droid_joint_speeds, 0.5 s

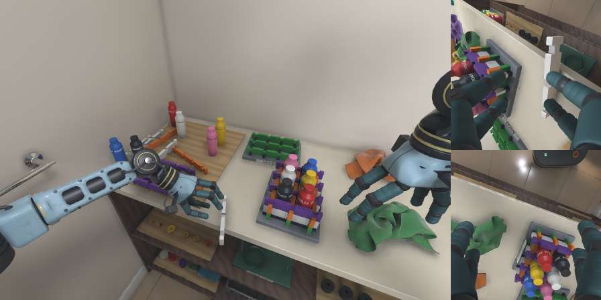R joints -8 126 23 119 -53 83 127, 379 -286 1163, 0 0 -100, 0 100 0, 112, tips 19 -66 131, 19 66 131, -19 66 131, -19 -66 131. L joints 67 42 -76 87 -65 59 117, 512 49 989, -4 -74 -67, 3 67 -75, 44, tips 18 30 131, 19 -30 131, -19 -30 131, -19 30 131. Torso joints 750. Base. Head 1 37. Camera 141 2 1465, 80 2 -60, 2 -100 0

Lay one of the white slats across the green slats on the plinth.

[0.00, 0.00, 0.00, 0.00, 0.00, 0.00, 0.00, 0.00, 0.000, 0.000, 0.000, 0.000, 0.000, 0.000, 0.000, 0.000, 0.000, 0.000, 0.000, 0.000, 0.42, -0.37, -0.28, -0.19, -0.41, 0.37, 0.49, 0.60, 0.000, 0.000, 0.000, 0.000, 0.000, 0.000, 0.000, 0.000, 0.000, 0.000, 0.000, 0.000, 0.000, 0.000, 0.000, 0.000, 0.00, 0.00]
